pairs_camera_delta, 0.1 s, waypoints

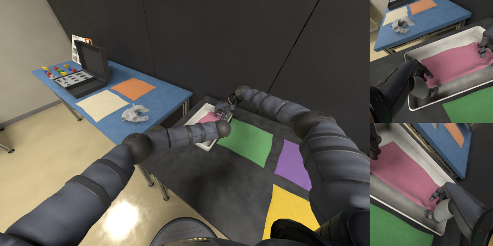R 231 -37 799, 17 70 70, -81 -30 50, 15, tips 15 26 124, 15 69 125, 7 43 74, -10 40 65, -21 39 59. L 125 72 694, 32 48 82, 82 30 -49, 16, tips 15 -25 125, 15 -68 125, 6 -43 74, -10 -41 64, -22 -39 59. Base. Head -8 46. Camera 579, 0 -70 -72

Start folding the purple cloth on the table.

R: position x=+0 y=+0 z=+0 rotation rx=+0.0 ry=+0.3 rz=-0.3 grip=-1 thumb thumb_x=+0 thumb_y=+0 thumb_z=+0 index index_x=+0 index_y=-1 index_z=+0 middle middle_x=+0 middle_y=+0 middle_z=+0 ring ring_x=+0 ring_y=+0 ring_z=+0 little little_x=+0 little_y=+0 little_z=+0 | L: position x=+1 y=+0 z=+0 rotation rx=+0.5 ry=-0.1 rz=+0.0 grip=-1 thumb thumb_x=+0 thumb_y=+0 thumb_z=+0 index index_x=+0 index_y=+0 index_z=+0 middle middle_x=+0 middle_y=+0 middle_z=+0 ring ring_x=+0 ring_y=+0 ring_z=+1 little little_x=+1 little_y=+0 little_z=+0 | base forward=+0 left=+0 turn_left=+0.0 | head pan=+0.7 tilt=+0.0
